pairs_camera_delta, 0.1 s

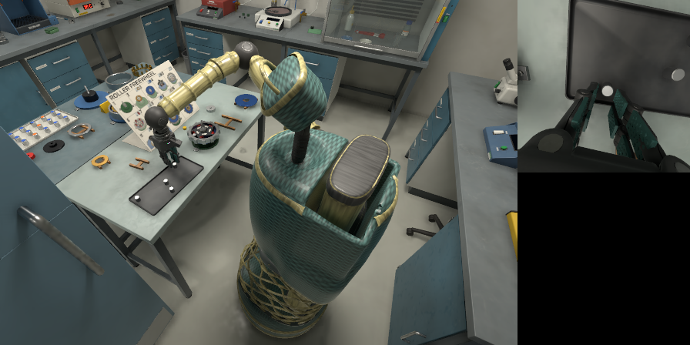R -400 -57 1126, -2 67 74, -62 57 -53, 28. Base. Camera 837, 2 -68 -74

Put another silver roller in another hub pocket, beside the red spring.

position x=+0 y=+0 z=-1 rotation rx=-0.5 ry=-0.1 rz=+0.1 grip=-18 | base forward=+0 left=+0 turn_left=+0.0
